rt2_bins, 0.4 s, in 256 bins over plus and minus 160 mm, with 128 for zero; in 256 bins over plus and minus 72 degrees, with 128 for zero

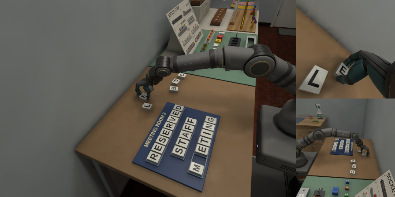R 690 118 20, 0 0 -100, 98 -21 1, 34, tips 12 15 105, 18 61 105, 4 62 105. Base. Camera 361 676 556, 36 -67 -65, -90 -43 -6

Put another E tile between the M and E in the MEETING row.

0 111 141 150 128 129 129 194 127 120 132 128 133 131 128 131 129 128 128 128
